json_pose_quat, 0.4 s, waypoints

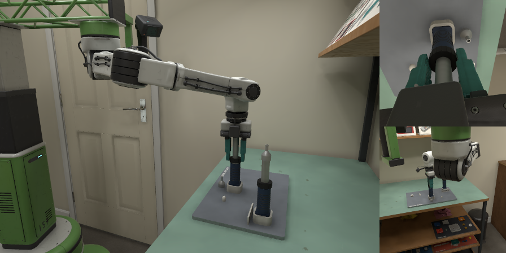R 831 -176 131, 1 0 -100, -97 23 -1, 37. Base. Camera 733 -966 415, -7 97 -22, 100 7 -1
{"arm": {"position": [0.831, -0.176, 0.131], "rotation": [0.004, -0.621, 0.784, -0.002], "gripper": 0.037}, "base": [0.000, 0.000, 0.000]}

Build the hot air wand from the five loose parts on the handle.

{"arm": {"position": [0.830, -0.176, 0.131], "rotation": [0.002, -0.224, 0.975, 0.003], "gripper": 0.031}}
